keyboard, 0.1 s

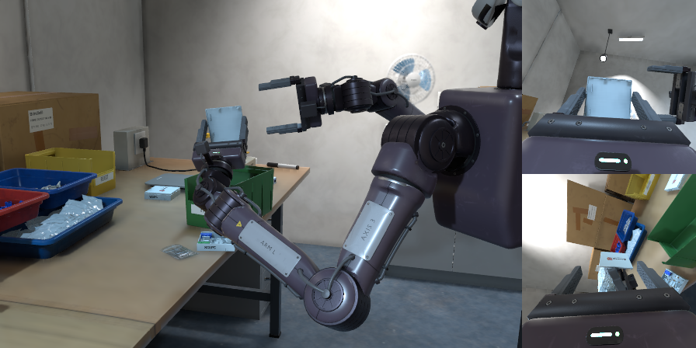R 17 116 1244, -98 16 7, 18 93 33, 102. L -84 150 1223, 6 -65 76, 98 -12 -18, 85. Camera 428, 0 21 98, 100 -1 0

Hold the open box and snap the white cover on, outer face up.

R> a3 f1 L> d4 r6 i2 x4
